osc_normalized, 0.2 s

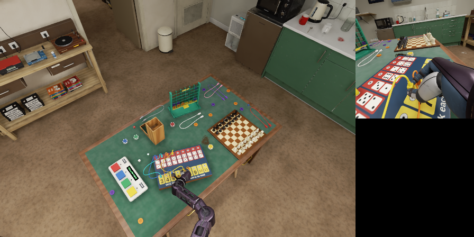R 483 -611 80, 67 -36 -65, -42 -91 6, 2, tips 11 28 104, 13 47 106, 5 38 53, -9 36 47, -18 35 43. Base. Camera 119 -195 1472, 42 -41 -81, -69 -72 0

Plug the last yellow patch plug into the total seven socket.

[0.000, 0.000, 0.000, 0.000, 0.000, 0.000, 1.00, 0.000, 0.000, 0.000, -0.003, 0.007, 0.004, 0.000, 0.000, 0.000, 0.000, 0.000, 0.000, 0.000, 0.000, 0.000, 0.000, 0.000, 0.000]
